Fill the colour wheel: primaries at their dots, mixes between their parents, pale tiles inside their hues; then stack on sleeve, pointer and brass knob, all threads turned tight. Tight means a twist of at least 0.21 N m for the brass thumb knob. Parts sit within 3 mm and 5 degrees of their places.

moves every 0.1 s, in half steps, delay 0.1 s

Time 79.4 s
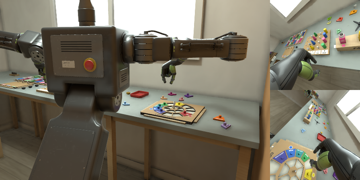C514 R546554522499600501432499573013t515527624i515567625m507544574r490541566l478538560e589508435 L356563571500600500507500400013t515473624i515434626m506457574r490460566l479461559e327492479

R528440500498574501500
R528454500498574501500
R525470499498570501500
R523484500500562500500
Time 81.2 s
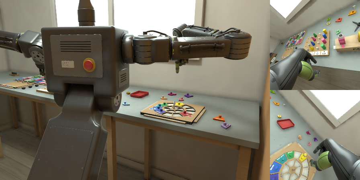C514 R557540520500600500529500596013t515527624i515567625m507544574r490540566l478539560e587505431 L358562573500600500505500400013t515473624i515434626m506457574r490460566l479461559e326493482

B497535451
B496541442
B496545434
R500500500 B496549429
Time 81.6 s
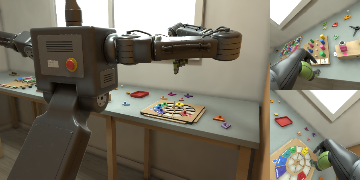C514 R553540508500600500542500591013t515527624i515567625m507544574r490540566l478539560e570505415 L363562588500600500491500400013t515473624i515434626m506457574r490460566l479461559e319493503

B496553424
B496554422
B497554422
B497554423
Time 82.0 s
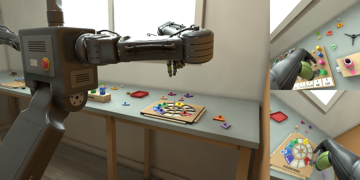C514 R543540489500600500561500579013t515527624i515567625m507544574r490540566l478539560e539505395 L376562610500600500469500405013t515473624i515434626m506457574r490460566l479461559e315493537

B496551427
B496547432
B496543437
B497538444
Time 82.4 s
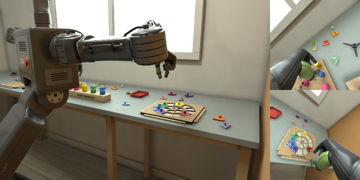C514 R530540474501600500577500564013t515527624i515567625m507544574r490540566l478539560e505505383 L394563629501600500449500414013t515473624i515434626m506457574r490460566l479461559e318493571

B497532454
B497525465
B498516477
B499508488
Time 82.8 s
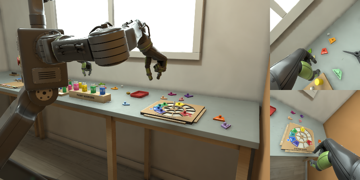C514 R520540466500600500585500552013t515527624i515567625m507544574r490540566l478539560e482505379 L407563639500600500437500423013t515473624i515434626m506457574r490460566l479461559e324493592

hold
hold
hold
hold
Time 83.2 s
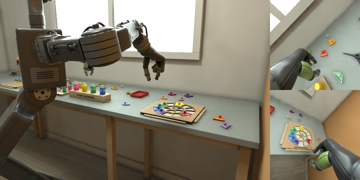C514 R519540464500600500587500550013t515527624i515567625m507544574r490540566l478539560e478505378 L410562639500600500435500424013t515473624i515434626m506457574r490460566l479461559e325493595

R498498501 L499500503
L504498514
L510498532
L519502563
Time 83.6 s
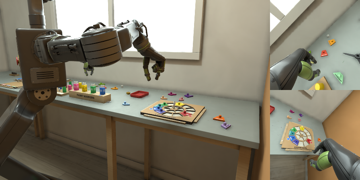C514 R519540464500600500587500550013t515527624i515567625m507544574r490540566l478539560e479505378 L410562641500600500435500424013t515473624i515434626m506457574r490460566l479461559e325493595

L527508596
L533522613
L533536622
L532546620
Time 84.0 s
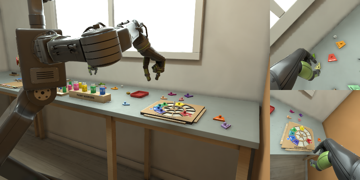C514 R519540464500600500587500550013t515527624i515567625m507544574r490540566l478539560e479505378 L415565659500600499435500424013t515473624i515434626m506457574r490460566l479461559e334507602

L530550608
L526548587
L521544567
L513534546
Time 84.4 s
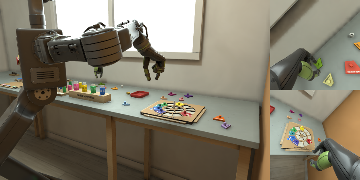C514 R519540465500600499587500550013t515527624i515567625m507544574r490540566l478539560e479505378 L421576682500600498435499424013t515473624i515434626m506457574r490460566l479461559e356526608

L507524528
L502510515
L500502504
hold
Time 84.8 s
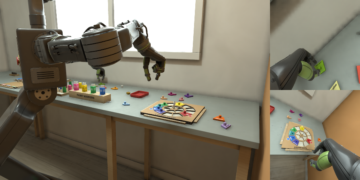C514 R519540465500600499587500550013t515527624i515567625m507544574r490540566l478539560e479505378 L424583689500600499435499424013t515473624i515434626m506457574r490460566l479461559e368529608

L499498498
hold
hold
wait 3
L496504498502500499500
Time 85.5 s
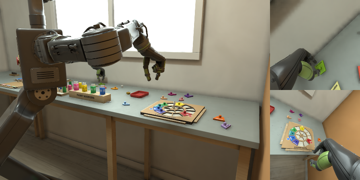C514 R519540465500600500587500550013t515527624i515567625m507544574r490540566l478539560e479505378 L424583690500600499435500424013t515473624i515434626m506457574r490460566l479461559e369530608

L495512496
L495518496
L496520498
L498518497
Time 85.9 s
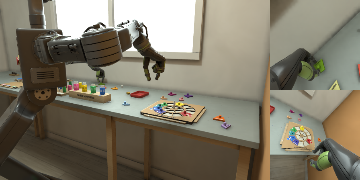C514 R519540465500600500587500550013t515527624i515567625m507544574r490540566l478539560e479505378 L423586690500600500435500424013t515473624i515434626m506457574r490460566l479461559e368531608

L501514497t500495500i500506500
L499508498
L499502498t500495500i500506500
Lt500496500i500506500
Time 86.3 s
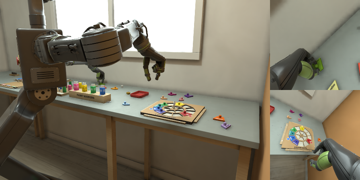C514 R519540465500600500587500550013t515527624i515567625m507544574r490540566l478539560e479505378 L423590689501600500435500424006t515469624i515438626m506457574r490460566l479461559e369532607

Lt500496500i501506500
Lt500496500i501507500
Lt501498499i501504498
Lt500493497i501508496m500500498r500499498l500499498
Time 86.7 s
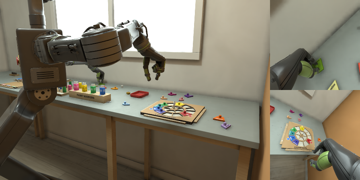C514 R519540464500600500587500550013t515527624i515567625m507544574r490540566l478539560e479505378 L423589689501600500435501424001t515466625i516443627m506457574r490460566l479461559e369532607

Lt501491497i502509496m501500497r500500497l501500497
L501496497m501500497r500500497l501499497
L504488491m500500497r500500497l501499498
L511478479501498502500i501508497m500500497r500500497l500500498
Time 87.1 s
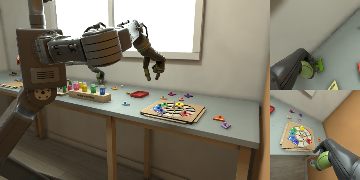C514 R519540465500600499587500550013t515527624i515567625m507544574r490540566l478539560e479505378 L423589689500600500435500424001t515466624i517444626m507457571r491460563l479460556e369532607

L528466453501494502500m500500497r500500497l500500498
L545460424500492500500e446480500
L560460397500488500500m500500497r500500497l500499498
L568460385497486499500
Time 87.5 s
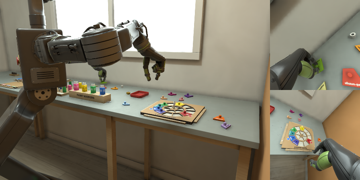C514 R519540465500600499587500550013t515527624i515567625m507544574r490540566l478539560e479505378 L430583678499600501439501421001t515466624i517444625m507457567r491460560l479460554e360530607

L575458380497486499500m500500497r499499498l500499498
L575458383500486500500
L576462382500484500500
L575466380497484499500m500499498r500499499l500499499
